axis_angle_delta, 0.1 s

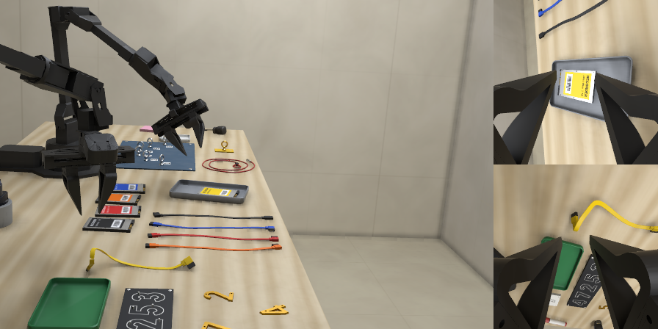R 263 -235 121, 4 -3 -100, 91 41 2, 30. L 412 286 122, 41 -54 -74, -83 11 -54, 42. Camera 478 -1294 468, 5 97 -23, 100 -3 6

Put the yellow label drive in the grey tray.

left position: -0.3 0.1 1.0; rotation: 0.61 -0.40 -0.68 0.7
